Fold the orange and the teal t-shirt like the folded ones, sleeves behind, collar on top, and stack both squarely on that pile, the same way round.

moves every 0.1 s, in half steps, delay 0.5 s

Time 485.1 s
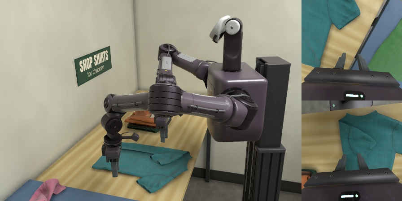C520 R510669565500600500467500406034e519576634 L459667495500600500501500400037e509572445

R502500499
hold
hold
R492498501 L511500500500502500500
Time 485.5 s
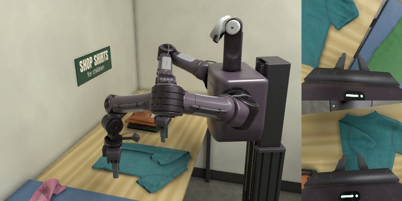C520 R510668565500600500467500406034e519576634 L460667494499600500501500400037e510572445

R479500502e499488494 L517500499500504500500
R468500503e500478489 L522500501500504500500
R459498500e496484486 L529502501500506500500
R452500499 L535504500500508500500
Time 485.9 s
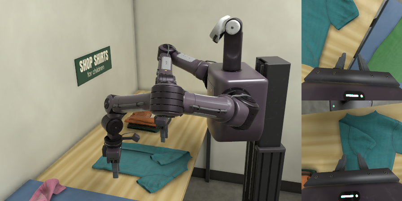C520 R510668565500600500467500406034e519576634 L459667494500600500501500400037e510572445

R445500499 L538504501500508500500
R440502497500498500500 L538506501500510500500
R438504496 L539506501500510500500
R437504494 L540508502500510500500
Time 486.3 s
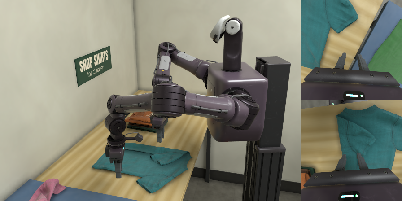C520 R503669566500600500467500406034e519573632 L464668494500600500498500400037e511572442

R435504491 L538508503500510500500
R436504488 L536508502500510500500
R436506488e476502460 L533508501500510500500
R435506486e477500456 L531510502500510500500
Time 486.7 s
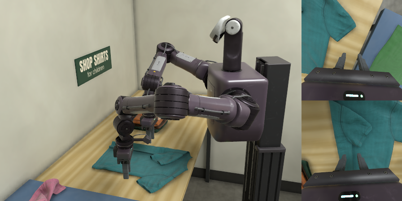C520 R489669565501600500468500405034e516574628 L472669494500600500491500400037e513572439

R436504484501498502500 L532512504500510500500
R432506479 L529510503500510500500
R427508472 L528510503500508500500
R425510467 L528512503500506500500
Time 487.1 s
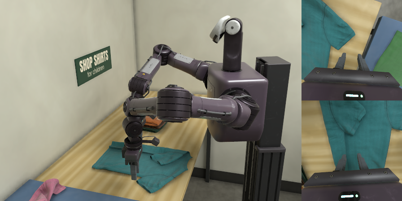C520 R475671563501600500468500405034e511575621 L480671495499600500483500401037e515573436

R424512465 L528514503499506498500
R428512463 L526514504499506498500
R432512464 L522514506500506500500e496502502
R441514469 L519514505501506502500e497502503
